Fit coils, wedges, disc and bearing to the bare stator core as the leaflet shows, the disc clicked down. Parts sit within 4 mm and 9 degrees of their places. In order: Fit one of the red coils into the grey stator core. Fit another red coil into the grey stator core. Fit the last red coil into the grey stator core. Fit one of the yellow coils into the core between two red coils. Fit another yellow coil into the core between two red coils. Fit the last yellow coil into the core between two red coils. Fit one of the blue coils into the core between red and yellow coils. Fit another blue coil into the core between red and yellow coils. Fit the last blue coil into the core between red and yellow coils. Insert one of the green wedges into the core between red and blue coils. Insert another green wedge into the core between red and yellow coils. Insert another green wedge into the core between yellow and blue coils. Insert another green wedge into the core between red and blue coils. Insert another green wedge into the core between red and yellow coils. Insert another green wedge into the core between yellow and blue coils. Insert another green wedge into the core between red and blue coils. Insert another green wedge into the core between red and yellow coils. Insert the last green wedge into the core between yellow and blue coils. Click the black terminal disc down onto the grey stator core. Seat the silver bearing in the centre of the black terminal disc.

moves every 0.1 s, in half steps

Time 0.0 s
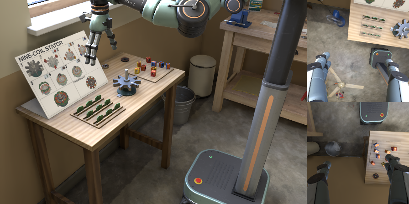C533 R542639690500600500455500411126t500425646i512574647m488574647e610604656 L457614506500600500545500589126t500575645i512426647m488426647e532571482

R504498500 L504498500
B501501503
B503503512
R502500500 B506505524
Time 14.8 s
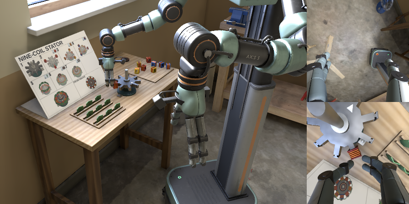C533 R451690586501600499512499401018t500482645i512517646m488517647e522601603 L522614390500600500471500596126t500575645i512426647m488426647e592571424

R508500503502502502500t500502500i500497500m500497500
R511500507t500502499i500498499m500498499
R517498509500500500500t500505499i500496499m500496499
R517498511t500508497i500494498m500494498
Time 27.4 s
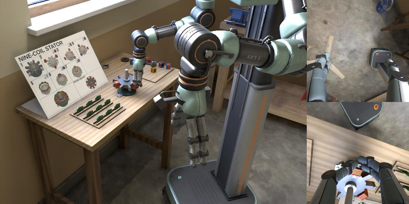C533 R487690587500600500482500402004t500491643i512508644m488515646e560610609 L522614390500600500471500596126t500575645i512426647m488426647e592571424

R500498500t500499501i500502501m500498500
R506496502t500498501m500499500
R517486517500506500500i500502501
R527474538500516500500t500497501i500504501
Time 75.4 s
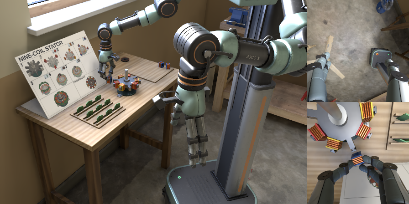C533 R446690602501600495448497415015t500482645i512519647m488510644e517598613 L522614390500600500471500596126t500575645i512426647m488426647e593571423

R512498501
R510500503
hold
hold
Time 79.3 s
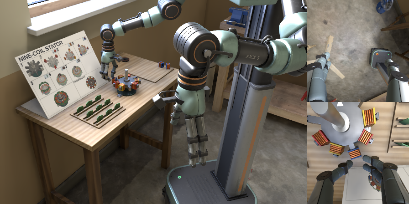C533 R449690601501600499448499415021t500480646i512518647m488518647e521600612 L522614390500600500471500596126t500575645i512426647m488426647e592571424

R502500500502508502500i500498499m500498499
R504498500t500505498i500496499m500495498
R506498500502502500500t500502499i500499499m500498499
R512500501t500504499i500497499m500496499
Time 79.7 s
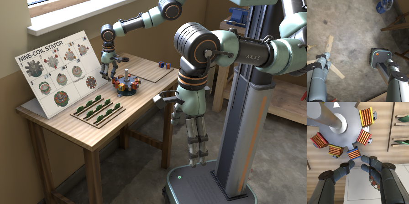C533 R449690601500600500445500417013t500484644i512515646m488514646e522601612 L522614390500600500471500596126t500575645i512426647m488426647e592571424

R520500500t500506498i500495499m500495499
R522498498t500507498i500494499m500494499
R516498497t500503499i500497499m500497499
R510498501t500499501i500500501m500500501
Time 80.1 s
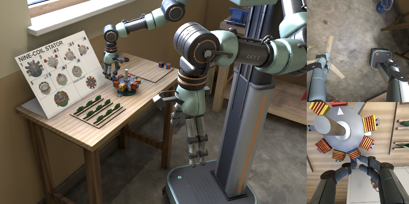C533 R452690600499600501445500417004t500490643i512511645m488509645e526602612 L522614390500600500471500596126t500575645i512426647m488426647e592571424

hold
Rm500503501
hold
Ri500499500m500499500
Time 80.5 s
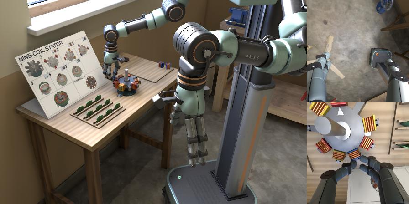C533 R452690600499600500445500417006t500489644i512512646m488512646e526603613 L522614390500600500471500596126t500575645i512426647m488426647e592571424

R506500500t500498501m500499500
R502502502t500497501i500501500m500502500
R503494512i500502500
R505480533498504500500t500498501i500501500m500500501
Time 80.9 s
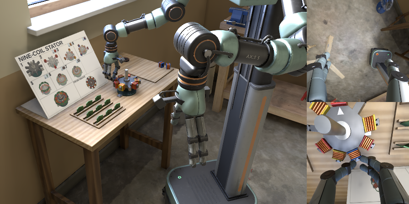C533 R452689601500600500445500417008t500487644i512513646m488512646e526602613 L522614390500600500471500596126t500575645i512426647m488426647e592571424

R521470562500510500500i500499500
R543470594500518500500t500498501i500499500m500502501
R564478605500520500500t500490501i500509500m500511500
R580488607498522500500t500489501i500511500m500512500
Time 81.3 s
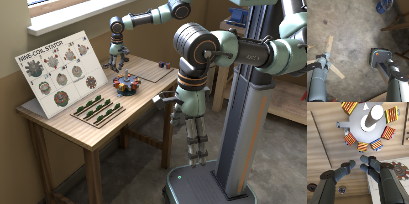C533 R460684617499600501436500423014t500484645i512515647m488515647e536603629 L522614390500600500471500596126t500575645i512426647m488426647e592571424

R591496597498524500500t500491500i500509500
R597500596500524500500
R597500592500524500500
R601500590500524500500
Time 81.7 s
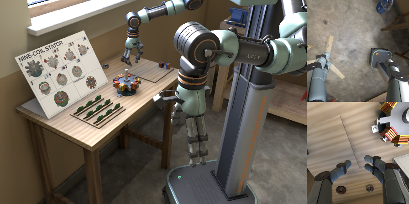C533 R477684635499600500425500433031t500475645i512524647m488524647e553596650 L522614390500600500471500596126t500575645i512426647m488426647e592571424

R603498588500522500500
R605500587498522498500
R604506584498524498500
R600516582500524500500
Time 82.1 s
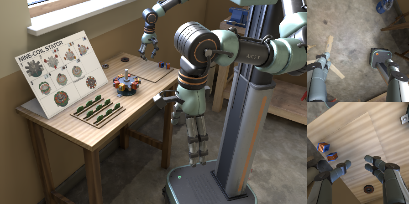C533 R498684652500600500415500447032t500475645i512524647m488524647e564580669 L522614390500600500471500596126t500575645i512426647m488426647e592571424

R592524578500520500500
R571530562500516500500
R545526540500510500500
R521514518
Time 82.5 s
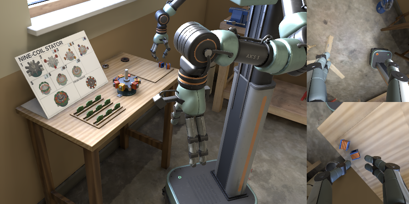C533 R516690667500600500409500459032t500475645i512524647m488524647e569573673 L522614390500600500471500596126t500575645i512426647m488426647e592571424

R506502504
R502500502
hold
hold
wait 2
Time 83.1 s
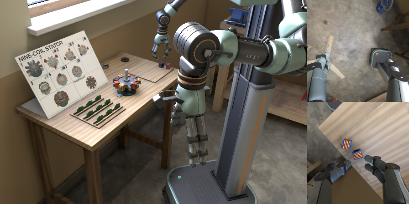C533 R516690668500600500409500459032t500475645i512524647m488524647e569573673 L522614390500600500471500596126t500575645i512426647m488426647e592571424

hold
hold
R502498498
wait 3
R502506500
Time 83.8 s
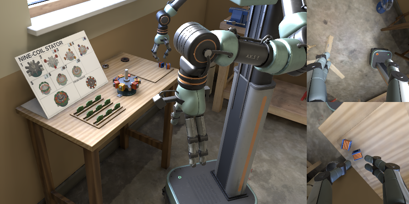C533 R516690668500600500409500459032t500475645i512524647m488524647e569573673 L522614390500600500471500596126t500575645i512426647m488426647e592571424

R502514500
R500526500
R502534498t500504500i500495500m500495500
R502528498t500505500m500494500
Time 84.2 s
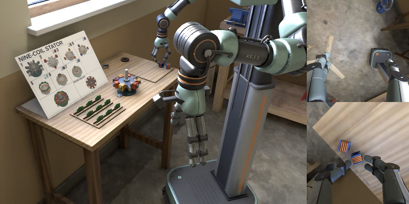C533 R516696667500600500409500459028t500477645i512522647m488522647e570578669 L522614390500600500471500596126t500575645i512426647m488426647e592571424

R502514500i500495500
R502504500t500505500i500495500m500494500
Rt500502500i500495500m500495500
R502500500t500503499i500497499m500498499
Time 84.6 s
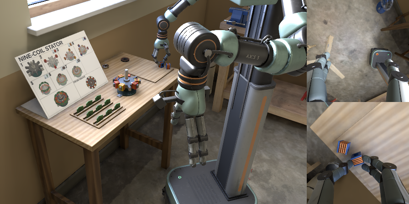C533 R516697667500600500409500459020t500480646i512519647m488516647e570580667 L522614390500600500471500596126t500575645i512426647m488426647e592571424

R502498500500502500500t500506498i500495498m500497498
R497490492500508500500t500509497i500493497m500496498
R490480479500518500500t500508497m500496498
R474466448498542502500t500508497i500490497m500496499
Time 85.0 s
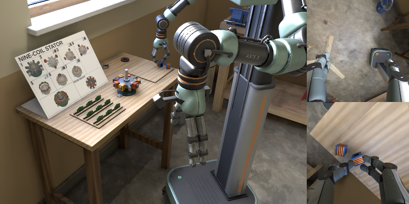C533 R515695664500600500405500468016t500483645i512520647m488512645e570580668 L522614390500600500471500596126t500575645i512426647m488426647e592571424

R460460421498566502500
R448470396498584502500
R443486385498592502500m500499500
R440496377498598504500
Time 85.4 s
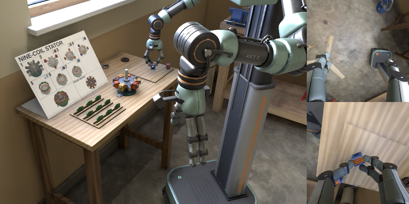C533 R503690643498600499404499527015t500483645i512519647m488510644e570586662 L522614390500600500471500596126t500575645i512426647m488426647e592571424

R439498379500600504500
R443498383500596504500
R446498391500590502500
R460498421500566502500
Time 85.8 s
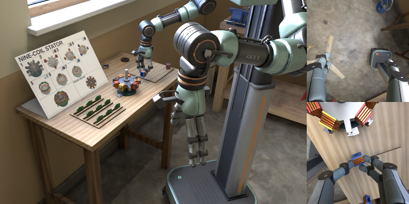C533 R493690622496600501435497576015t500483645i512519647m488510644e566601641 L522614390500600500471500596126t500575645i512426647m488426647e592571424

R472498446500544502500
R488500475500520502500
R493500487
R496498496
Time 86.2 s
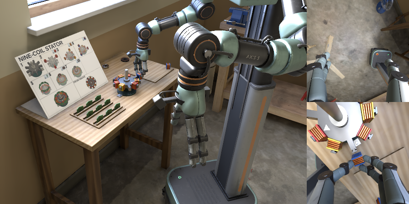C533 R488690613495600502452496588015t500483645i512519647m488510644e564605633 L522614390500600500471500596126t500575645i512426647m488426647e592571424

R496498498
Ri500488496
hold
hold
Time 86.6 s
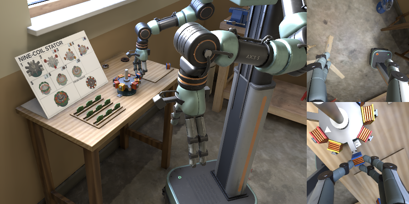C533 R488690613495600502452496587015t500483645i512519647m488510644e563605632 L522614390500600500471500596126t500575645i512426647m488426647e592571424

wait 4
R502500502
hold
hold
R502498502
hold
hold
R500498500500500498500
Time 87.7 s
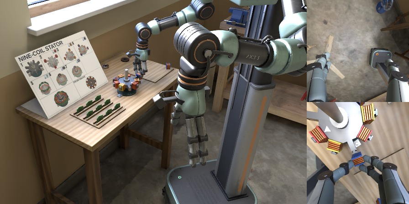C533 R488690613495600502451496587015t500483645i512519647m488510644e563605633 L522614390500600500471500596126t500575645i512426647m488426647e592571424

R496498498502500498500
R494498494
R495498492
R495498492
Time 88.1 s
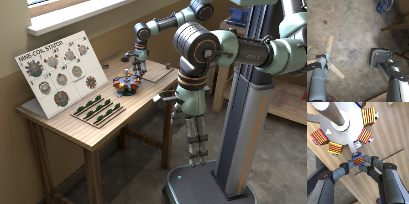C533 R487690612496600503451496587015t500483645i512519647m488510644e562606631 L522614390500600500471500596126t500575645i512426647m488426647e592571424

R493498491
R493500493
R493500493
R493500493t500506499
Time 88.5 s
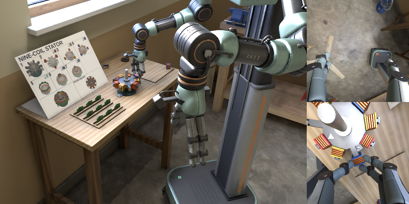C533 R485690610496600503451496587015t500483645i512519647m488510644e560607628 L522614390500600500471500596126t500575645i512426647m488426647e592571424

R494498494
R496498494
R498498496
Rt500508497i500488496m500499500
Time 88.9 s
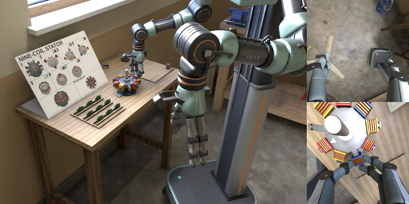C533 R484690609496600503451496587015t500482646i512519647m488510644e559607627 L522614390500600500471500596126t500575645i512426647m488426647e592571424

hold
hold
Rt500504499i500494498
Rt500499500i500499500m500501500
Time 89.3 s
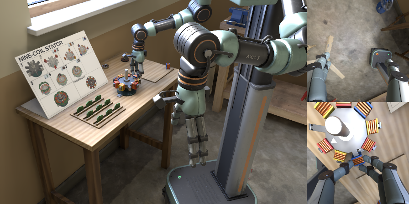C533 R484690609496600503451496587014t500482645i512519647m488509644e559607627 L522614390500600500471500596126t500575645i512426647m488426647e592571424

Rt500498500i500501500m500502500
Rt500497500i500503500m500504500
Rt500496500i500504500m500505500
hold
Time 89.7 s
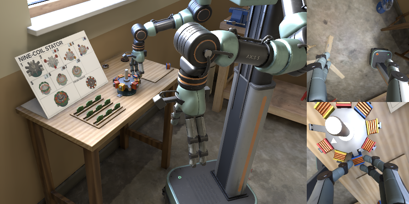C533 R484690609496600503451496587021t500479646i512522647m488512644e559607627 L522614390500600500471500596126t500575645i512426647m488426647e592571424

Rt500498500i500501500m500506501
Ri500499500m500506502
R504500504
R507500511m500503501
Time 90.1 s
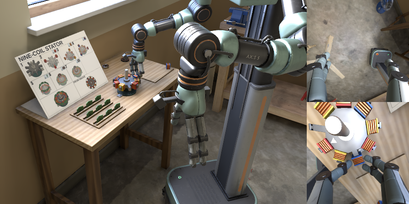C533 R484690609496600503451496587026t500477646i512523647m488518646e560607627 L522614390500600500471500596126t500575645i512426647m488426647e592571424

R513500515i500499499m500502500
R517498519m500502500
R515498519498502498500t500506500i500494500m500496501
R507498513496506496500i500495500m500496501
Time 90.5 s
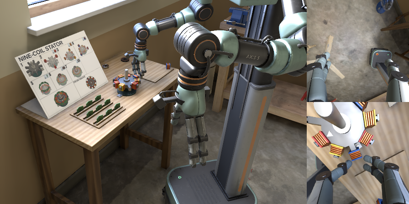C533 R486690612496600502452496588025t500478646i512521647m488520646e561606630 L522614390500600500471500596126t500575645i512426647m488426647e592571424

R502502506496508496500i500495500
R498500504498506496500t500502499i500498499m500498499
R498500502t500505498i500495498m500496498
R496498498t500502499i500499499m500498499
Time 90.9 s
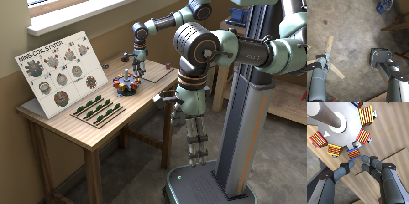C533 R486690612500600501455499589015t500484645i512516646m488515646e560606631 L522614390500600500471500596126t500575645i512426647m488426647e592571424

R494498494498500500500t500505499i500497499m500496499
R489498487t500506498i500496499m500495499
R489500487t500507498i500495499m500494499
R491500489t500496501i500501501m500503501
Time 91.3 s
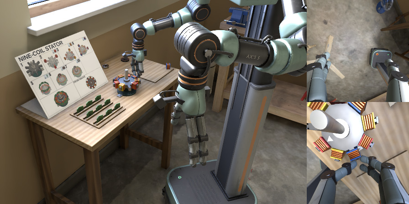C533 R484690610500600500455500589004t500490643i512512645m488510645e558606629 L522614390500600500471500596126t500575645i512426647m488426647e592571424

R494498496t500494503
Rt500492503i500503502
R498500500t500493503i500502502
Ri500501501
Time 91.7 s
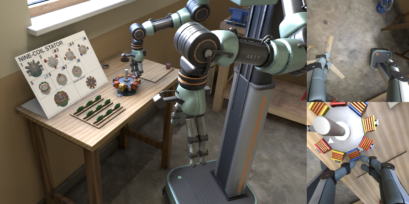C533 R484690610500600500455500589013t500485645i512515647m488514646e557607628 L522614390500600500471500596126t500575645i512426647m488426647e592571424

hold
hold
R502498500
R509498511t500488500i500507499m500508500
R520500524500502500500t500486499i500509499m500509500
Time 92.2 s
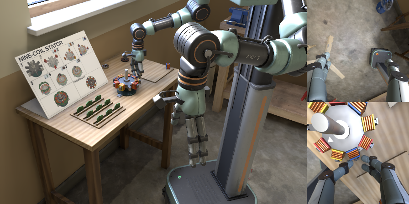C533 R484690610500600500455500589018t500480647i512516647m488516646e558606629 L522614390500600500471500596126t500575645i512426647m488426647e592571424

R540500549t500490499
R560498575500504500500t500499499
R577498596t500503500
R586500605500504500500t500504500
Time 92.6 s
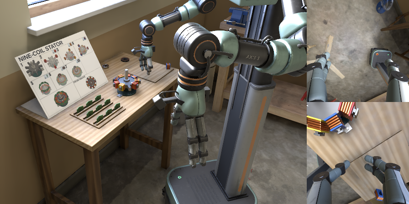C533 R498690627500600500457500590033t500473646i512524646m488523646e566600643 L522614390500600500471500596126t500575645i512426647m488426647e592571424

R584500605500504500500
R586500605500506500500
R584498605
R582500601498504500500
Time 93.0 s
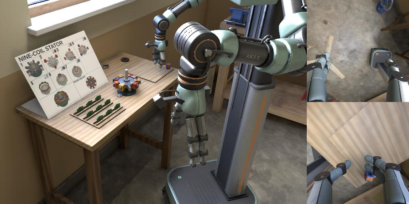C533 R515690648500600500460500592032t500475646i512524646m488524646e574584663 L522614390500600500471500596126t500575645i512426647m488426647e592571424

R573500590498504500500
R557502571500504500500
R535500543
R517500519
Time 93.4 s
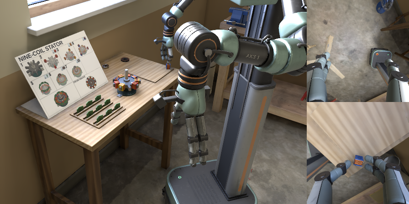C533 R525690660500600500462500593032t500475646i512524646m488524646e575572672 L522614390500600500471500596126t500575645i512426647m488426647e592571424

hold
R502500500
hold
hold
hold
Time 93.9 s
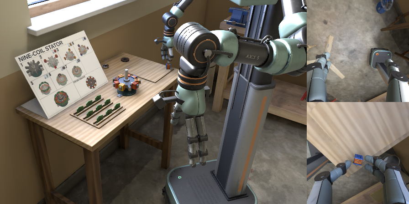C533 R525690661500600500462500593032t500475646i512524646m488524646e576571673 L522614390500600500471500596126t500575645i512426647m488426647e592571424

R500506502
R500514502
R500526502
R502532502t500504500i500496500m500497500
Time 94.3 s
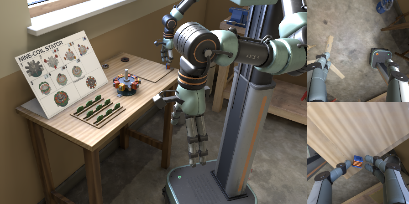C533 R525694661500600500462500593032t500475646i512524646m488524646e576575670 L522614390500600500471500596126t500575645i512426647m488426647e592571424

R502526500t500505500i500490500m500491500
R502514500t500505500m500496500
Rt500505500i500495500m500496500
Rt500501500i500501500m500499500
R500500502t500504498i500499499m500496499
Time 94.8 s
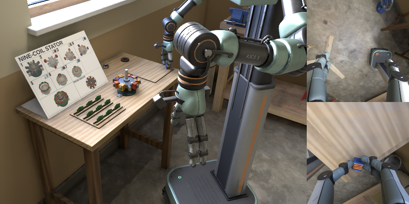C533 R525697661500600500462500593020t500480646i512516646m488519647e577579667 L522614390500600500471500596126t500575645i512426647m488426647e592571424

R500498500t500507497i500496498m500493498
R499490492500494500500t500509497i500494498m500492498
R494480479500486500500t500507498
R482466446500470500500t500507498m500491497
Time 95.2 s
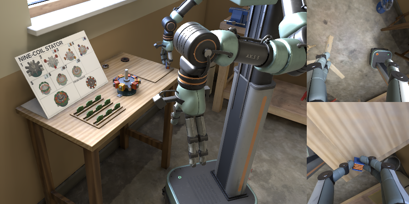C533 R524695659500600500458500591016t500483645i512512645m488520647e577578668 L522614390500600500471500596126t500575645i512426647m488426647e592571424

R475460414500454500500i500498500m500489497
R471470385502440500500
R472486375502434500500
R472496369502434500500
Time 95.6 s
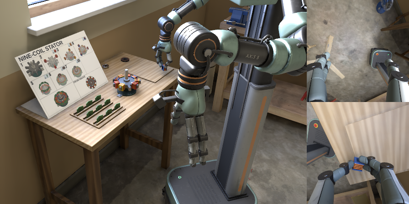C533 R518690638500600501427499568015t500483645i512510645m488519647e580586659 L522614390500600500471500596126t500575645i512426647m488426647e592571424

R473498365502432500500
R472498369502432500500
R468498373502432500500
R460500374502432500500
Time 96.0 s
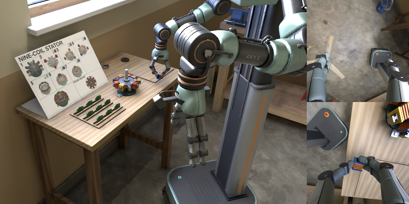C533 R512690610498600503403498526015t500482645i512510645m488519647e583602632 L522614390500600500471500596126t500575645i512426647m488426647e592571424

R454500378500430500500
R447498383500432500500
R441498387500432502500
R424500402502434502500t500507498i500499500m500488496
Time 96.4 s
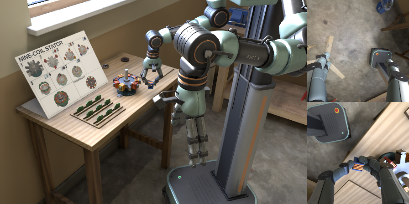C533 R501690585497600502403498477015t500482645i512510645m488519647e575608607 L522614390500600500471500596126t500575645i512426647m488426647e592571424

R407500414500434502500
R406498442500448502500
R420498468500464502500
R453498490500480502500
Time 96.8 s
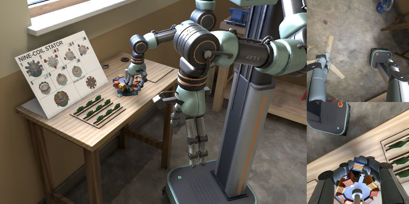C533 R482690572495600502418497443014t500482645i512509645m488519647e558609596 L522614390500600500471500596126t500575645i512426647m488426647e592571424

R482496505
R499498512
R499498512
hold
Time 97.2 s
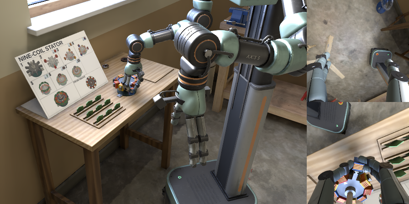C533 R480690573494600502420497440014t500482645i512509645m488519647e555609596 L522614390500600500471500596126t500575645i512426647m488426647e592571424

R500498504
hold
hold
hold
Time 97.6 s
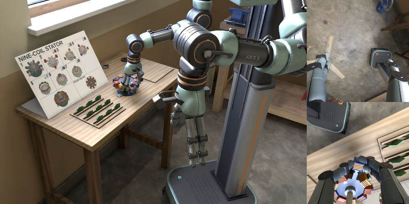C533 R479690573494600502420496440014t500482645i512509645m488519647e555609597 L522614390500600500471500596126t500575645i512426647m488426647e592571424

hold
hold
R500496500
R498496502
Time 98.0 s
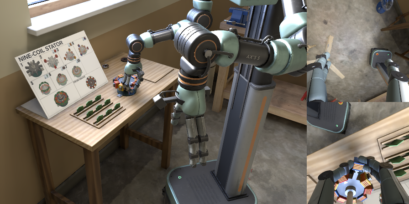C533 R479689573494600501420496440014t500482645i512509645m488519647e555609597 L522614390500600500471500596126t500575645i512426647m488426647e592571424

R498496506
R497498510
R499498512
R499498514
